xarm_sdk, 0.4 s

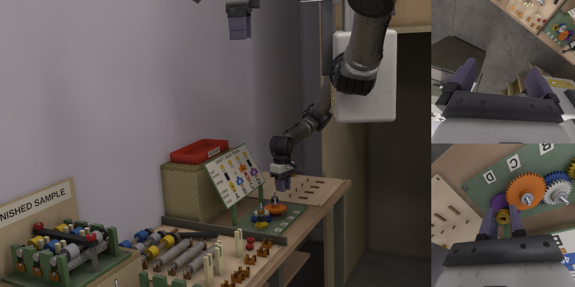R 276 -200 109, 0 0 -100, 59 81 0, 25. L 327 461 729, 0 0 -100, 0 -100 0, 94. Base. Camera 173 1678 756, 18 -95 -23, -98 -17 -7
right.set_servo_cartesian([276.3, -199.9, 108.5, 180.0, 0.0, 144.0])
right.set_gripper_position(228)
left.set_servo_cartesian([327.1, 461.2, 729.2, 180.0, 0.0, 0.0])
left.set_gripper_position(850)
base.move(0.0, 0.0, 0.0)

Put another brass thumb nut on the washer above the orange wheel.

right.set_servo_cartesian([302.7, -162.4, 108.4, 180.1, 0.0, 154.4])
right.set_gripper_position(0)
left.set_servo_cartesian([327.1, 461.3, 729.3, 179.9, 0.0, 0.0])
